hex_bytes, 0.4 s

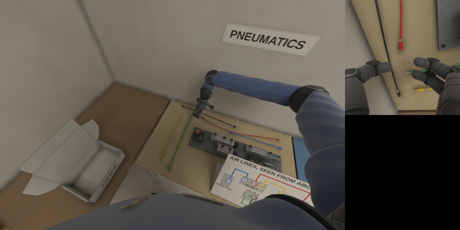R 220 849 662, 3 99 12, -64 11 -76, 42, tips 0 -33 158, 15 32 160, -15 31 160. Base. Camera 923, 0 80 60, 100 0 0

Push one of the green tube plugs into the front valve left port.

74785C83676880FD0CB84800800800800800800800800800800800800
